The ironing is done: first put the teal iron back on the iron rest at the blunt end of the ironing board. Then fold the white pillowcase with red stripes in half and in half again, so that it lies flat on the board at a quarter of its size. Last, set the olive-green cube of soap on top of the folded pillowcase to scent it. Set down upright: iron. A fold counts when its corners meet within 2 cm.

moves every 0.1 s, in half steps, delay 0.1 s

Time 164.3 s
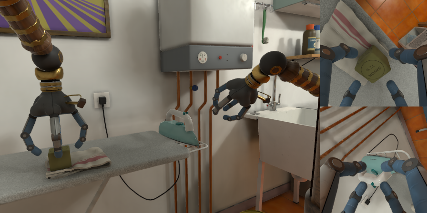C509 R568538467458566562423509437050t500465679i535500679m500535679r465500678e696525438 L418550405500600500545500411094t500557679i557500679m500443679r443500679e439423321

L494434483
L489438471
L484438464
L482442460e519458472
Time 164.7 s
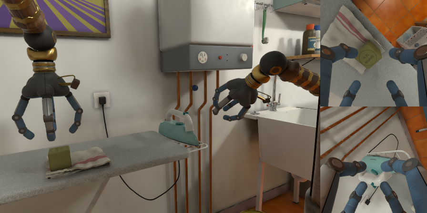C509 R568538467458566562423509437050t500465679i535500679m500535679r465500678e696524438 L415536400500600500544500410094t500557679i557500679m500443679r443500679e441413316

L485450466
L490464477
L496478485
L499490494
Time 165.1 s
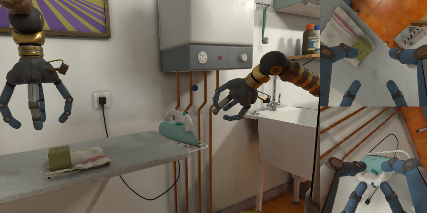C509 R568538467458566562423509437050t500465679i535500679m500535679r465500678e696525438 L412527394500600500544500410094t500557679i557500679m500443679r443500679e445405310

hold
hold
hold
hold
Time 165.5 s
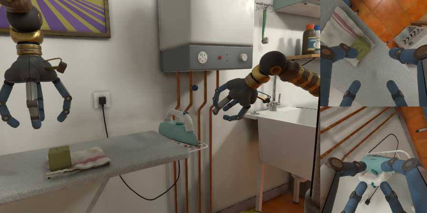C509 R568538467458566562423509437050t500465679i535500679m500535679r465500678e696525438 L412526394500600500544499410094t500557679i557500679m500443679r443500679e446404309

hold
hold
hold
hold
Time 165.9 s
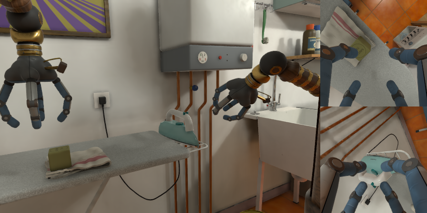C509 R568538467458566562423509437050t500465679i535500679m500535679r465500678e696524438 L412526393500600500544499410094t500557679i557500679m500443679r443500679e446404309

hold
hold
hold
hold
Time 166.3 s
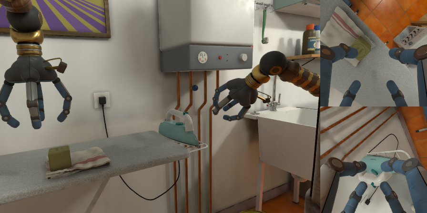C509 R568538467458566562423509437050t500465679i535500679m500535679r465500678e696524438 L412526393500600499544499410094t500557679i557500679m500443679r443500679e446404309

done
